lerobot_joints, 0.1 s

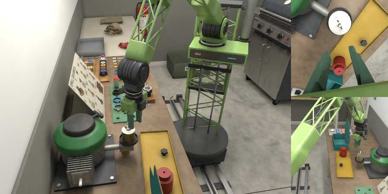R joints 12 51 91 0 38 93, 927 -187 216, 0 0 -100, -97 26 0, 40. Torso joints 816. Base. Camera 1629 121 842, -79 -29 -54, -35 94 0
{"j1.pos": 12.2, "j2.pos": 51.2, "j3.pos": 90.8, "j4.pos": -0.1, "j5.pos": 37.8, "j6.pos": 92.9, "grip.pos": 39, "t1.pos": 815.6, "forward.pos": 0.0, "left.pos": 0.0, "turn_left.pos": 0.0}

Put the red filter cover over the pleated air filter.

{"j1.pos": 10.4, "j2.pos": 52.4, "j3.pos": 89.4, "j4.pos": -0.1, "j5.pos": 38.1, "j6.pos": 85.6, "grip.pos": 43, "t1.pos": 815.6, "forward.pos": -0.1, "left.pos": -0.1, "turn_left.pos": 0.0}
